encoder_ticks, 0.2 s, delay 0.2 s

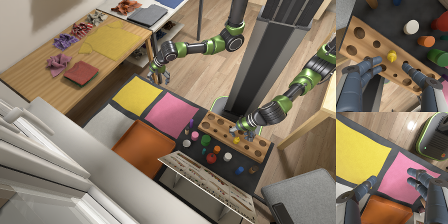R joints 45 -9 111 -15 -64 -158, 339 -510 163, 0 0 -100, -42 91 0, 65, tips 0 -42 145, 12 41 147, -12 41 147. L joints -22 -2 96 29 -67 129, 448 19 116, 1 2 -100, 37 -93 -1, 43, tips 0 30 145, 12 -30 147, -12 -30 147. Torso joints 730. Base. Camera 933 -79 1000, -43 -29 -85, -46 88 -7
2556,1941,3308,1883,1323,256,65,0,-42,145,12,41,147,-12,41,147,1794,2022,3140,2380,1291,3513,43,0,30,145,12,-30,147,-12,-30,147,730,0,0,2048

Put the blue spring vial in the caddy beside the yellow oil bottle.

2556,1941,3308,1883,1323,256,65,0,-42,145,12,40,146,-12,40,146,1794,2023,3152,2378,1279,3520,42,0,31,145,12,-30,147,-12,-30,147,730,0,0,2048
